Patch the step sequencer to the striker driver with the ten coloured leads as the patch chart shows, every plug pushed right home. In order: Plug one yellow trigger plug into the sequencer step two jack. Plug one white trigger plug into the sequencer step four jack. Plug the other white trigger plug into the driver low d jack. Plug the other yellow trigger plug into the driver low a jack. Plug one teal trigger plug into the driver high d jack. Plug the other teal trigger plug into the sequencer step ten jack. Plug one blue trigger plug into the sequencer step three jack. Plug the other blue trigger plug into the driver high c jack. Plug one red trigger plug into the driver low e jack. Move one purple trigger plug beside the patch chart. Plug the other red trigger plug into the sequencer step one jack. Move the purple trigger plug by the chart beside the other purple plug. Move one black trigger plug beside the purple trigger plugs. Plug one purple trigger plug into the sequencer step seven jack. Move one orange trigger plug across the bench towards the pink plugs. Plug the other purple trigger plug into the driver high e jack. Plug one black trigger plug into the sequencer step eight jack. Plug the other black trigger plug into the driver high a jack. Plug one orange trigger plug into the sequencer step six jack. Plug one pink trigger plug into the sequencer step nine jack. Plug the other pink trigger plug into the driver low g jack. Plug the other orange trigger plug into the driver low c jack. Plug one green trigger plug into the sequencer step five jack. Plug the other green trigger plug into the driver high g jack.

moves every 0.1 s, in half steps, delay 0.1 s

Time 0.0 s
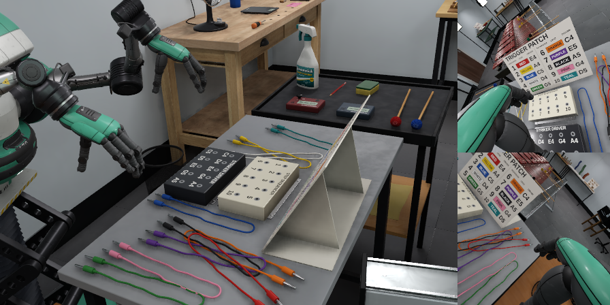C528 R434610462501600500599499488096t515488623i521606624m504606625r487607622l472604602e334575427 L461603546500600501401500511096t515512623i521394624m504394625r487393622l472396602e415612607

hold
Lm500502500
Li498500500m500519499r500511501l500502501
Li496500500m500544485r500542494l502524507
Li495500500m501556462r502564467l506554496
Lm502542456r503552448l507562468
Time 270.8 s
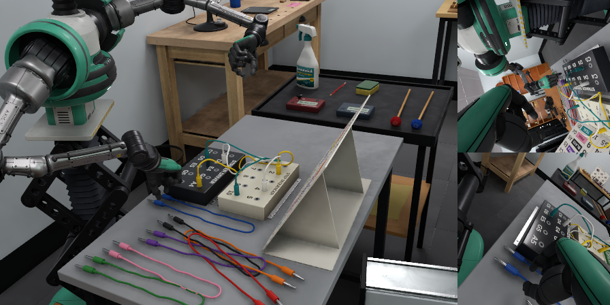C528 R443673536496600503549500587008t515530624i516563625m506544574r490540566l479539560e361614478 L506619618525543413596501528008t515470624i515437625m506457574r490460566l478461559e446570691

R500500500500500500500
hold
hold
R494508509500502500500
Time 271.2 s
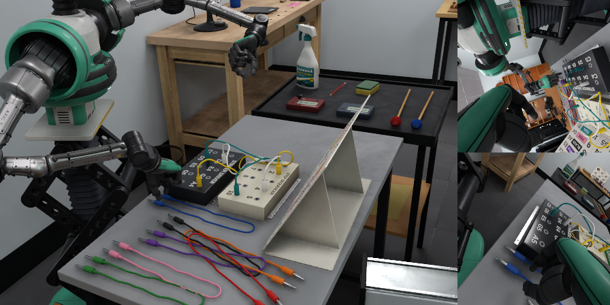C528 R443673536495600502549500587008t515530624i516563625m506544574r490540566l479539560e361614478 L506620618525543413596501528008t515470624i515437625m506457574r490460566l478461559e446570691

R488518518500504500500
R482528527500504500500
R480532528500504500500
R486532519
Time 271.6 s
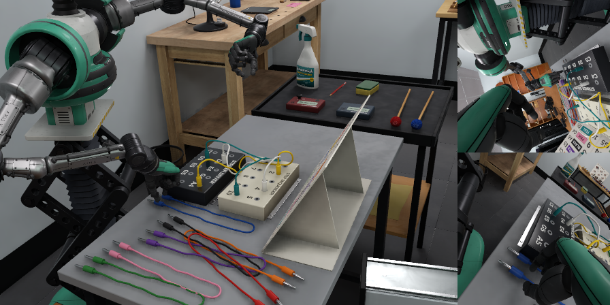C528 R441678540495600503551500586008t515530624i516563625m506544574r490540566l479539560e359615480 L506620618525543413596501528008t515470624i515437625m506457574r490460566l478461559e446570691

R494528509502502499500
R498522501
R500516500
hold
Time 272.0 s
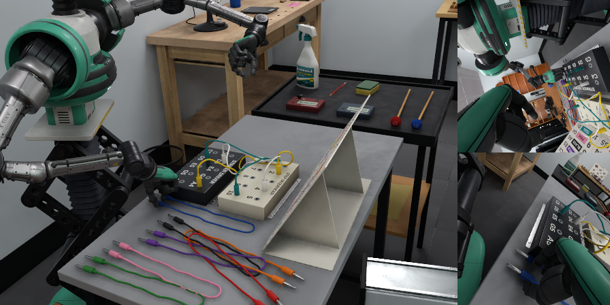C528 R439683542496600503552500585008t515530624i516563625m506544574r490540566l479539560e358617481 L506620618525543413596501528008t515470624i515437625m506457574r490460566l478461559e446570691

R500502500
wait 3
R500502500
R500504500
R500506500
hold
Rt500501500
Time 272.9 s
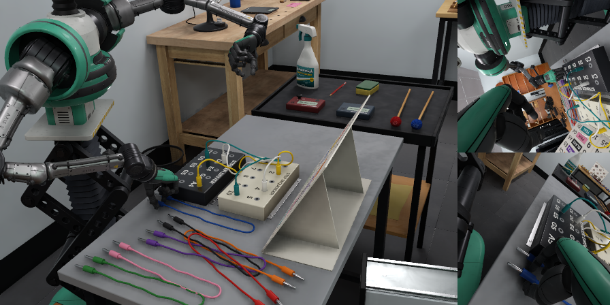C528 R440684541496600503552499585009t515530624i516563625m506544574r490540566l479539560e359617481 L506619618525543413596501528008t515470624i515437625m506457574r490460566l478461559e446570691

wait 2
Rt500505500i500497500
hold
Ri500496500
Rt500507499i500496500
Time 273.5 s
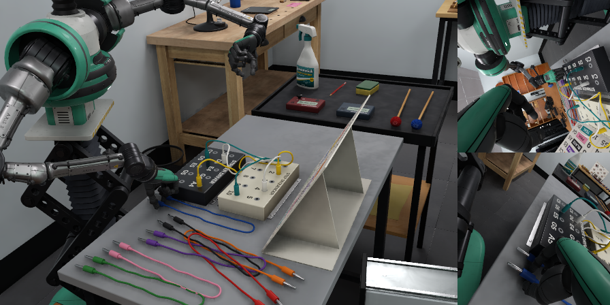C528 R440684541496600503552500585006t515531625i516561625m506544574r490540566l479539560e359617481 L506619618525543413596501528008t515470624i515437625m506457574r490460566l478461559e446570691

Ri500496500
Rt500507499i501496500
Rt500505499i500497499
Rt500510497i501492497m500500498r500500498l500500498
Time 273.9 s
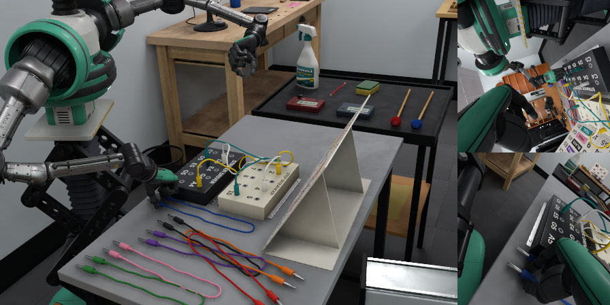C528 R440684541496600503552500585004t515532625i516558626m506544574r490540566l479539560e359617481 L506619618525543413596501528008t515470624i515437625m506457574r490460566l478461559e446570691

Rt501516495i502488495m500500497r500500497l501500497
Ri502488495m500500497
R498506501t501517495i502488496m500500497r500500497l501501497
Rm500500497r500500497
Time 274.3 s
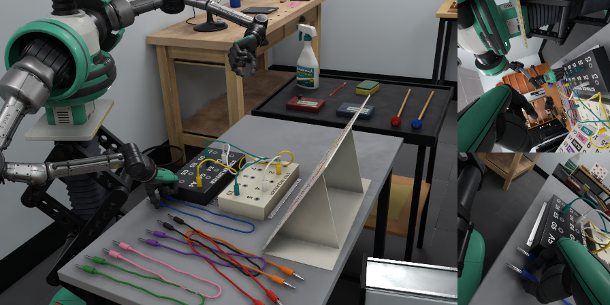C528 R440684541496600503552500585002t515533625i516557625m506544571r490540563l479539557e359617481 L506619618525543413596501528008t515470624i515437625m506457574r490460566l478461559e446570691

Rm500500497l500500498
Rm500500497r500500497l500500498
R500506500503500505500
R503506498507500514500i502488495m500500497r500501497l500501498
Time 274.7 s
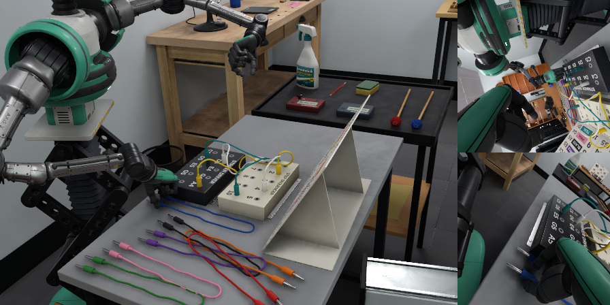C528 R440684541494600504552500585002t515534625i516557625m507544567r490540560l479540554e359617481 L506619618525543413596501528008t515470624i515437625m506457574r490460566l478461559e446570691

R505506497513500523500
R508506494518500529500t502516495m500500497r500501498l500501498
R508506494521500534500
R508506494522500536500
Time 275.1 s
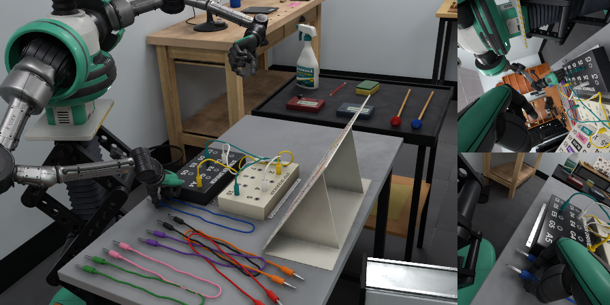C528 R440684541479597513552500585002t515534625i516557625m507544565r490541558l478541552e365619480 L506619618525543413596501528008t515470624i515437625m506457574r490460566l478461559e446570691

R508508494521500534500m500501498r500501499l500501499
R508508494521502534500
R507508495521502534500
R507510495521500534500r499501499
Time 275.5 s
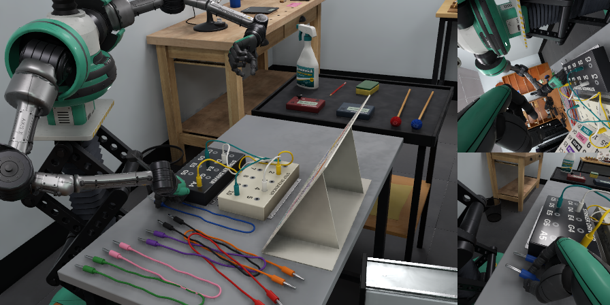C528 R441684541456586527553500585002t515534625i516557625m507545563r490542557l478542551e373624482 L506619618525543413596501528008t515470624i515437625m506457574r490460566l478461559e446570691

R507510495520500532500
R507508495518500529500
R503506498512500521500
R502504499
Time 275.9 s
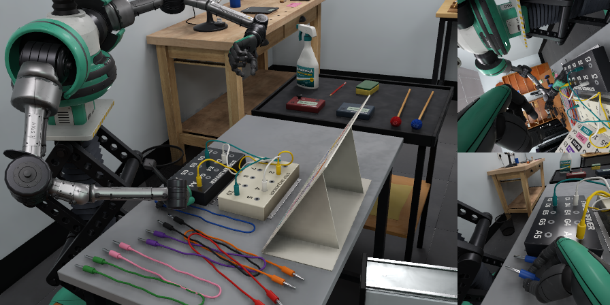C528 R442684540439570537552500585002t516534625i516558625m507545562r490542556l478542551e381629485 L506620618525543413596501528008t515470624i515437625m506457574r490460566l478461559e446570691

hold
hold
R501498497
R501490497
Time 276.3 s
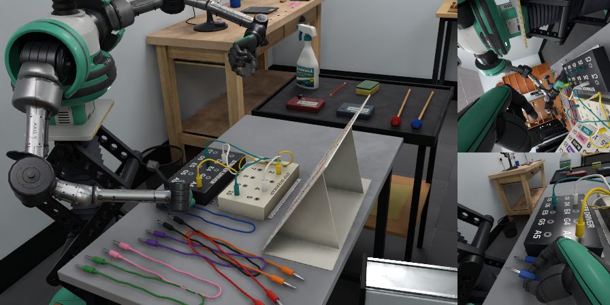C528 R442684540438568538552500585002t516534625i516558625m507545562r490542556l478542551e382630486 L506619618525543413596501528008t515470624i515437625m506457574r490460566l478461559e446570691

R502474499
R506458498498500497500
R523446491494502487500
R542442483488502479500
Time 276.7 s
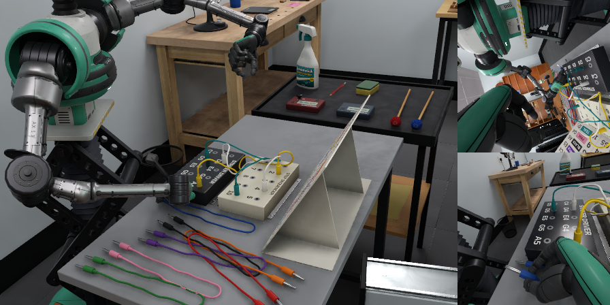C528 R443678540439570537552500585002t515534625i516558625m507545562r490542556l478542551e382628484 L506620618524543413596501528008t515470624i515437625m506457574r490460566l478461559e446570691

R557442478484502472500
R564444476481502469500
R567446474480504468500
R567446474480504468500
